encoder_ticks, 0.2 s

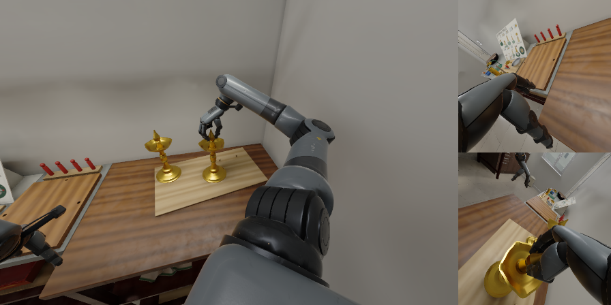R joints -29 83 43 90 115 -84 -52, 408 -581 253, -1 -1 -100, 73 68 -1, 22, tips 16 28 123, 25 65 125, 6 66 124, -13 40 61. L joints 83 40 -75 87 -124 71 -110, 605 -18 159, 0 0 -100, -100 0 0, 96, tips 17 13 122, 29 -106 123, 6 -107 125, -18 -107 121. Torso joints 711. Base. Head -65 38. Camera 86 -78 619, 33 -72 -61, -91 -42 0
1718,2998,2543,3076,3361,1098,1454,22,16,28,123,25,65,125,6,66,124,-13,40,61,2988,2507,1194,3040,635,2856,796,96,17,13,122,29,-106,123,6,-107,125,-18,-107,121,711,0,0,2048,1308,2477

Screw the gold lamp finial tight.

1595,2920,2635,3240,3185,1244,1798,7,18,41,120,24,57,123,6,58,122,-13,41,58,2984,2504,1191,3040,630,2853,801,96,17,13,122,29,-106,123,6,-107,125,-18,-107,121,716,0,0,2048,1308,2477
